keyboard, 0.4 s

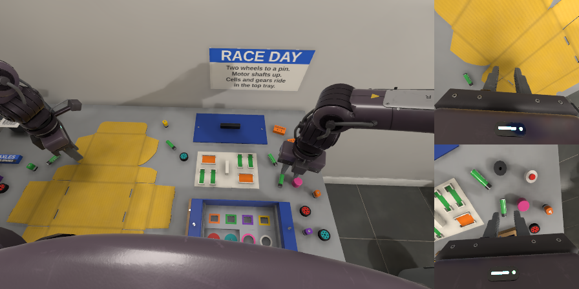R 228 568 265, 0 100 0, 95 0 -32, 29. L -435 528 312, 0 100 -1, 64 -1 -77, 30. Base. Head 7 57. Camera 641, 0 84 54, 100 0 0

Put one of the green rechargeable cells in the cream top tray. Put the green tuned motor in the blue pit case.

R> a6 f10 L> a90 f24 q17
